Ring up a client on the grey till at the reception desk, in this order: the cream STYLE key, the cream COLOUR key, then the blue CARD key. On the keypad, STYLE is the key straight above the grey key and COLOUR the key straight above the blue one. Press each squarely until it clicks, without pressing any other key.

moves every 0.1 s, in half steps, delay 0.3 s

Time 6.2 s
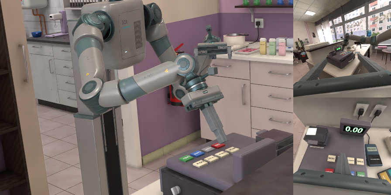C516 R548641578534582455420500440000e447611634 L562603725487507401401500513128e537664835

R498494504
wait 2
R500498503
R500506503
R500518503
R500528503
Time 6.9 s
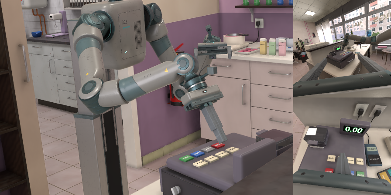C516 R547641578534582455420500440000e447611634 L562603726487507401401500513128e537664835

R498532501
R498530501
R498526504
R498522504
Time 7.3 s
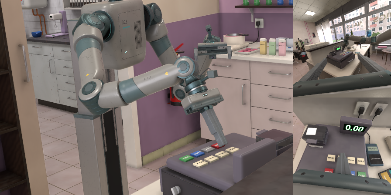C516 R547645578534582455420500440000e447612634 L562603726487507401401500513128e537664835

R498518504
R500512503
hold
hold
